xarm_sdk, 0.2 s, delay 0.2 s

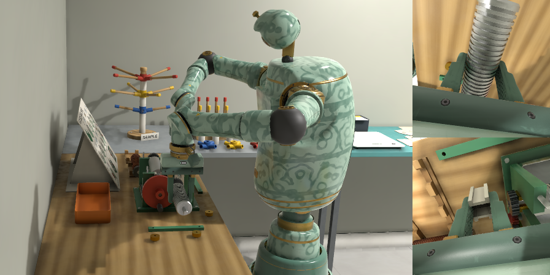R 403 -219 121, 0 0 -100, -9 100 0, 24. L 428 371 170, 0 0 -100, 100 10 0, 41. Base. Camera 504 1817 708, -9 -97 -25, -100 8 5
right.set_servo_cartesian([402.7, -218.6, 121.2, 179.9, 0.3, -174.8])
right.set_gripper_position(188)
left.set_servo_cartesian([428.4, 371.0, 170.2, 179.8, 0.3, 95.5])
left.set_gripper_position(321)
base.move(0.0, 0.0, 0.0)

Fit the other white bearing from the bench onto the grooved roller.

right.set_servo_cartesian([427.1, -161.1, 174.9, 179.8, 0.2, -174.8])
right.set_gripper_position(95)
left.set_servo_cartesian([428.3, 370.9, 172.6, 179.7, 0.3, 95.5])
left.set_gripper_position(212)
